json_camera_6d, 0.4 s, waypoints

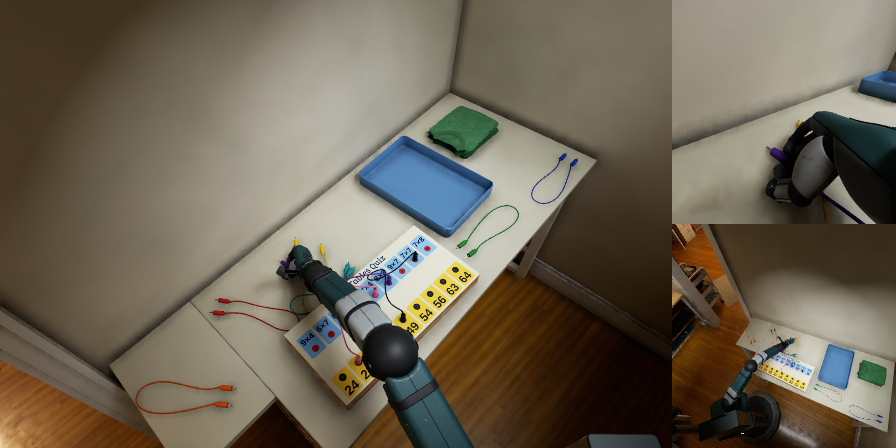R -149 127 1298, -57 40 72, 18 -79 59, 12, tips 17 28 107, 17 66 108, 6 43 75. Base. Camera 1098, -8 -61 -79
{"arm": {"position": [-0.149, 0.127, 1.298], "rotation": [-0.802, -0.466, -0.374, 0.183, -0.788, 0.588], "gripper": 0.012, "thumb": [0.017, 0.028, 0.107], "index": [0.017, 0.066, 0.108], "middle": [0.006, 0.043, 0.075]}, "base": [0.000, 0.000, 0.000]}

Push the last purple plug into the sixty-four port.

{"arm": {"position": [-0.146, 0.133, 1.312], "rotation": [-0.802, -0.459, -0.383, 0.171, -0.791, 0.588], "gripper": 0.003, "thumb": [0.017, 0.032, 0.107], "index": [0.019, 0.057, 0.108], "middle": [0.006, 0.043, 0.074]}, "base": [0.000, 0.000, -0.001]}
